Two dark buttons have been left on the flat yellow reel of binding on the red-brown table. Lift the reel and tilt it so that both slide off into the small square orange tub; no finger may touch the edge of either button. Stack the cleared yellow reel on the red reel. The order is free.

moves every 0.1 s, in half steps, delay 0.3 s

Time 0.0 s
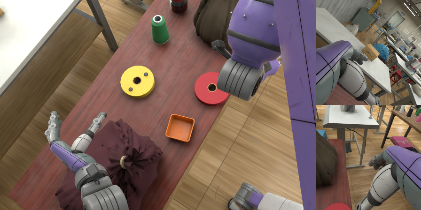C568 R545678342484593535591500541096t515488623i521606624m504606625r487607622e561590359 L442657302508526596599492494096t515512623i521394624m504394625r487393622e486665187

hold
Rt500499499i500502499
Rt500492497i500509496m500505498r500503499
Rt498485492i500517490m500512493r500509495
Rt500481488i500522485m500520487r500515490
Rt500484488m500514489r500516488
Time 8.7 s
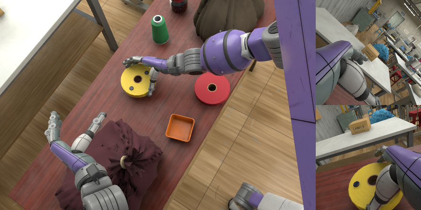C568 R465720354438563454438496578096t498494621i521630607m503623618r482620613e566646341 L442656302508525596600492494096t515512623i521394624m504394625r487393622e486665187

R557484449500464500500
R557494449498464500500
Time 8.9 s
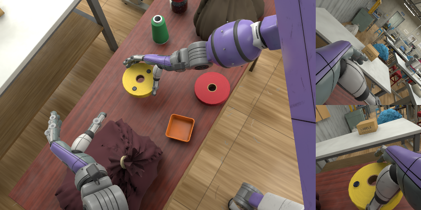C568 R472714347445564446427495568096t498494621i521630607m503623618r482620613e572640346 L442656302508525596600492494096t515512623i521394624m504394625r487393622e486665187

R557500449498466500500
R555508450504466500500e501476512
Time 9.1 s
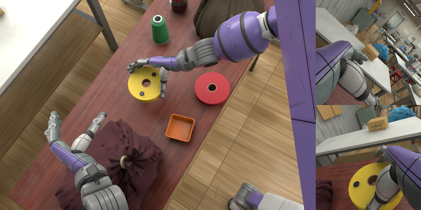C568 R479713341452564440419495559096t498494621i521630607m503623618r482620613e574635350 L442656302508525596600492494096t515512623i521394624m504394625r487393622e486665187

R550514456512468501500e499482510
R539518465518474502500e500492504
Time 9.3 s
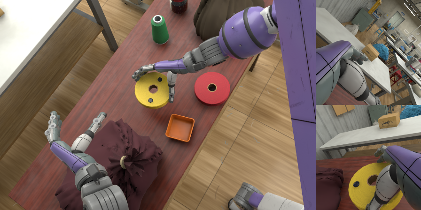C568 R483713337458564435414495551096t498494621i521630607m503623618r482620613e575631351 L442656302508525596600492494096t515512623i521394624m504394625r487393622e486665187

R530522469520480502500e502502500
R518522482514488504500
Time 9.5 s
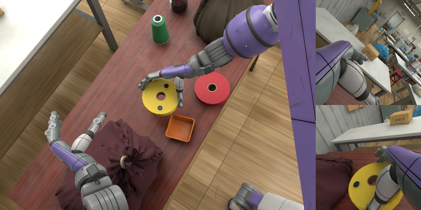C568 R490715331467568434408492538096t498494621i521630607m503623618r482620613e575629352 L442657302508525596599492494096t515512623i521394624m504394625r487393622e486665187

R509522491510494503500
R502512496
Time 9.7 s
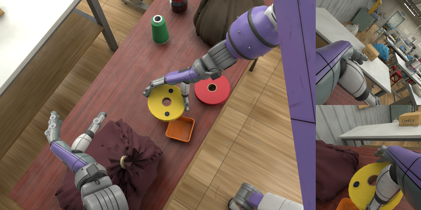C568 R493718328470572437406488531096t498494621i521630607m503623618r482620613e575629352 L442657302508526596599492494096t515512623i521394624m504394625r487393622e486665187

hold
hold
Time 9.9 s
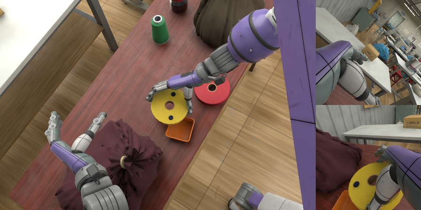C568 R494719328470573438405486529096t498494621i521630607m503623618r482620613e576631352 L442656302508525596600492494096t515512623i521394624m504394625r487393622e486665187

R500496500508500501500
R500494500516500502500
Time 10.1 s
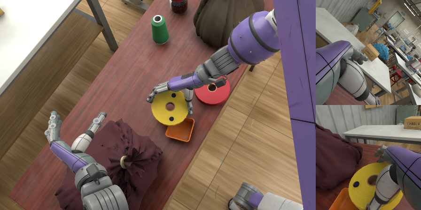C568 R494720327470573439405486529096t498494621i521630607m503623618r482620613e576631352 L442656302508525596600492494096t515512623i521394624m504394625r487393622e486665187

R502494500518500502500
R502494500518500502500
